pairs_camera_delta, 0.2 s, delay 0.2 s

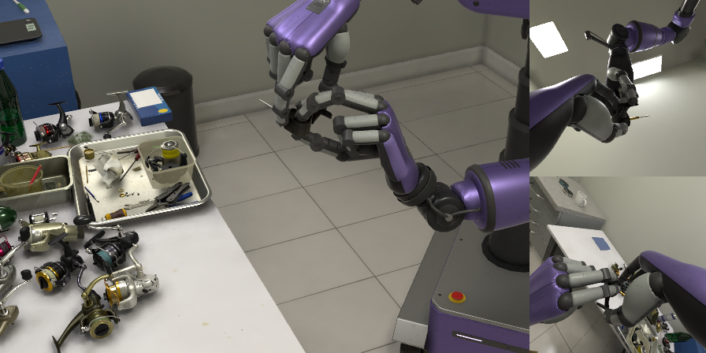R 76 -137 1629, -13 84 53, -70 30 -65, 57, tips 26 25 218, 26 139 219, 11 79 110, -18 75 98, -39 73 89. L 82 -107 1614, -99 -10 -5, -11 83 55, 26, tips 26 -55 217, 41 -108 219, 11 -106 219, -17 -76 98, -40 -73 89. Camera 1063, -4 -85 -53

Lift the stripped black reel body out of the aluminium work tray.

R: position x=+0 y=+0 z=+0 grip=+7 thumb thumb_x=+0 thumb_y=-5 thumb_z=+0 index index_x=+0 index_y=+5 index_z=+0 middle middle_x=+0 middle_y=+0 middle_z=+0 ring ring_x=-1 ring_y=+0 ring_z=+0 little little_x=+0 little_y=+0 little_z=+1 | L: position x=+0 y=-1 z=+0 grip=-15 thumb thumb_x=+3 thumb_y=-29 thumb_z=-9 index index_x=-2 index_y=+11 index_z=-3 middle middle_x=-1 middle_y=+17 middle_z=-7 ring ring_x=+0 ring_y=+0 ring_z=+0 little little_x=+0 little_y=+0 little_z=+0
